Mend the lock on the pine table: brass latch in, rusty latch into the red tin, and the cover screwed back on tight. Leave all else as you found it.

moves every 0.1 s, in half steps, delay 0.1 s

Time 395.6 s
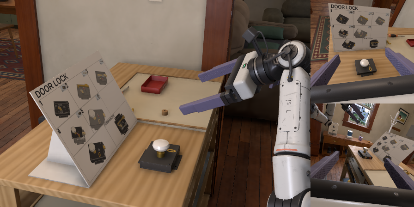C525 R592613562436507424424483562128e702636594 L524588459428550548539471588128e567613379

hold
R500496500 L500496500
R500486500e500486500 L500486500e500486500
R500472500e500470500 L500472500e500472500
R500460500e500460500 L500460500e500460500
R500452500e499456501 L500452500e499450499
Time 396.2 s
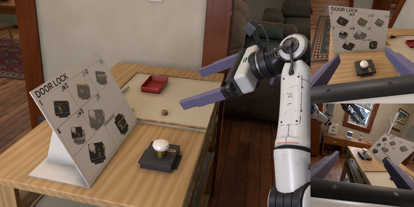C525 R592607562436507424424483562128e702631594 L524582459428550548539471588128e567607379

R500448500e497456503 L500448500e499448499
R500456500e499458501 L500454500e499454499
R500462500e500460500 L500460500e500460500
R500462500e501460499 L500462500e500464500
R500460500e501460499 L500462500e501464501
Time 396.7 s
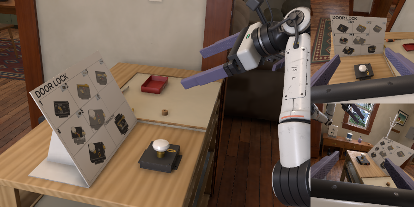C525 R592594562436507424424483562128e702619595 L524569459428550548539471588128e567594379

R500458500e500458500 L500460500e500460500
R500460500e500460500 L500460500e500458500
R500462500e500460500 L500460500e500462500
R500460500e500460500 L500460500e500462500
R500462500e501462499 L500464500e500464500
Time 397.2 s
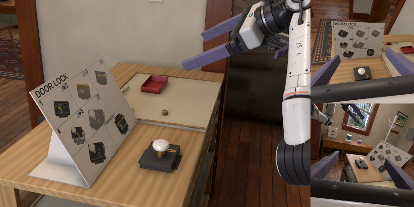C525 R592583562436507424424483562128e702607595 L524558459428550548539471588128e567583379

R500472500e503466497 L500472500e501472501
R500484500e501476496 L500484500e503486503
hold
R500500500
hold
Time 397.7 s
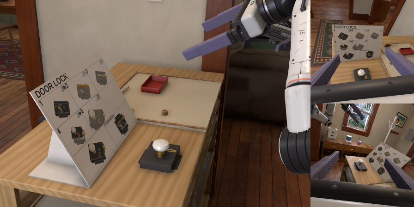C525 R592579562436507424424483563128e702602594 L524554459428550548539471588128e567579379

hold
hold
R499500501
R496504501503502500500
R490508504506504500500
R487510507508506500500
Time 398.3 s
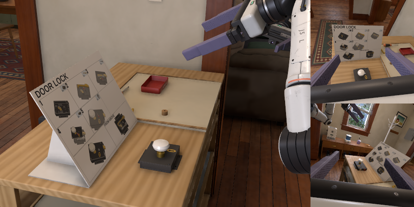C525 R591580563435509425425482563128e702602594 L524554459428550548539471588128e567579379

R482514510511508500500
R477518514514510500500
R473522518516512501500
R470524521518514501500
R467524524521516501500
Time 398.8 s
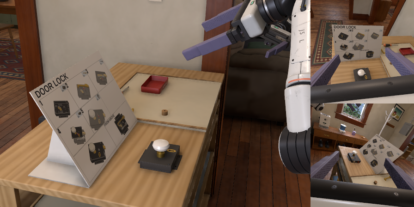C525 R584585567427518434431472567128e701601595 L524554459428550548539471588128e567579379

R466524531525518503500
R463522537527520504500
R462518541531520506500
R462516544534520509500
R463508548537520511500
